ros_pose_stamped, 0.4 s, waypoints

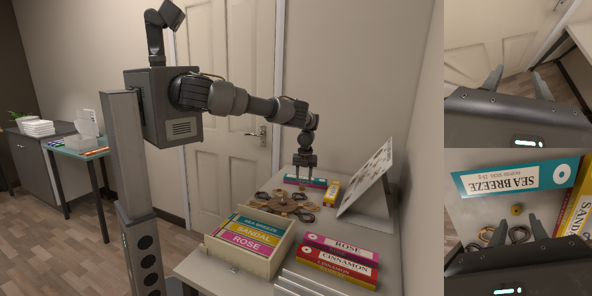R 637 -254 908, 1 1 -100, 61 -79 0, 46. L 435 418 1007, 75 -13 -65, -18 -98 0, 60. Base. Camera -302 -943 1423, 53 79 -30, 82 -56 -4
right_pose: {position: {x: 0.6369, y: -0.2538, z: 0.9082}, orientation: {x: -0.946, y: -0.323, z: -0.007, w: 0.000}}
right_gripper: {position: 0.0457}
left_pose: {position: {x: 0.4345, y: 0.4183, z: 1.0073}, orientation: {x: 0.903, y: -0.080, z: 0.420, w: 0.037}}
left_gripper: {position: 0.0601}
base: {forward: 0.0000, left: 0.0000, turn_left: 0.000}

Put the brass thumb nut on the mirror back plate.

right_pose: {position: {x: 0.6412, y: -0.2520, z: 0.8938}, orientation: {x: -0.946, y: -0.323, z: -0.002, w: -0.001}}
left_pose: {position: {x: 0.4337, y: 0.4172, z: 1.0078}, orientation: {x: 0.903, y: -0.081, z: 0.420, w: 0.037}}
